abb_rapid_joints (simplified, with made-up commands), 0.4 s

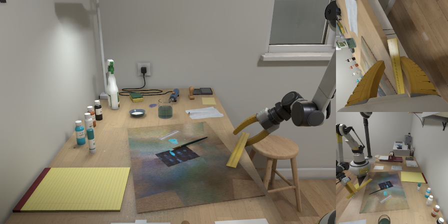R joints 43 46 161 42 71 -160, 561 -264 764, 67 24 -70, -65 -24 -72, 45. Torso joints 12. Camera 44 673 1287, 66 -65 -36, -70 -71 -1
MoveAbsJ [42.6,45.7,160.6,42.3,70.5,-160.3], v10, fine, tool0;
g_MoveTo 44.8;
Set_torso [11.9];

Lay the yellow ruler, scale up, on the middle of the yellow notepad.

MoveAbsJ [42.7,43.5,158.9,42.3,70.6,-160.4], v40, fine, tool0;
g_MoveTo 5.0;
